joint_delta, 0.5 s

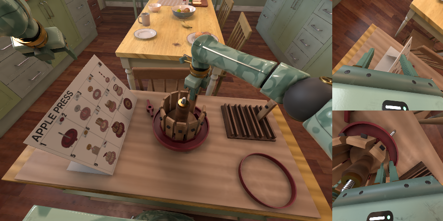R joints 88 10 -83 61 112 -108 28, 589 -59 170, 1 0 -100, 85 -53 1, 11. L joints 95 70 -74 109 93 -103 94, 557 424 334, 52 24 -82, 43 -90 1, 72. Torso joints 289. Base. Head 7 52. Camera 161 9 598, 62 7 -78, 12 -99 0

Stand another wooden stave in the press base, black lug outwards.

R494501500499492507490519 L500500500500500500500500 B500500500
